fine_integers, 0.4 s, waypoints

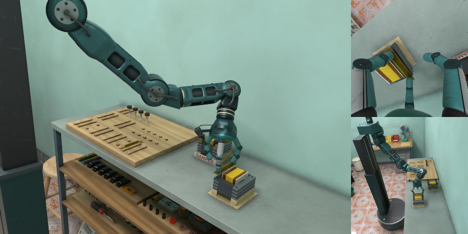R 486 -262 106, 0 0 -100, 80 60 0, 78, tips 0 -49 152, 38 22 152, -42 24 152. Base. Camera -315 -943 665, 61 71 -36, 77 -64 5
48641,-26248,10636,-14063,-28085,-29,7758,0,-4900,15232,3766,2174,15191,-4225,2439,15223,0,0,0

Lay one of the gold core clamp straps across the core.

48686,-26528,9015,-14176,-28084,93,6302,0,-4429,15248,3725,2182,15186,-3863,1961,15160,-2,0,-1
